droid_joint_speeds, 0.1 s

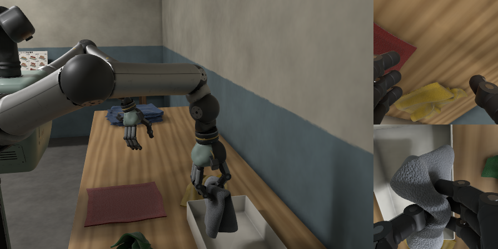R joints 124 40 -124 88 -75 21 -46, 605 -311 228, 11 0 -99, -99 0 -11, 9, tips 0 -9 142, 23 8 144, 0 17 147, -23 11 145. L joints 131 59 -127 137 -69 -5 24, 459 274 180, 34 0 -94, 71 65 26, 79, tips 0 49 145, 23 -48 147, 0 -48 147, -23 -47 147. Torso joints 704. Base. Camera 377 -1132 674, 18 94 -29, 98 -19 0

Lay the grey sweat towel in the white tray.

[-0.01, -0.03, -0.23, -0.12, 0.14, 0.10, -0.09, 1.00, 0.000, 0.000, 0.000, 0.000, 0.000, 0.000, 0.000, 0.000, 0.000, 0.000, 0.000, 0.000, 0.00, -0.01, 0.00, 0.00, 0.00, 0.00, 0.00, 0.37, 0.000, 0.000, 0.000, 0.000, 0.000, 0.000, 0.000, 0.000, 0.000, 0.000, 0.000, 0.000, 0.001, 0.000, 0.000, 0.00]
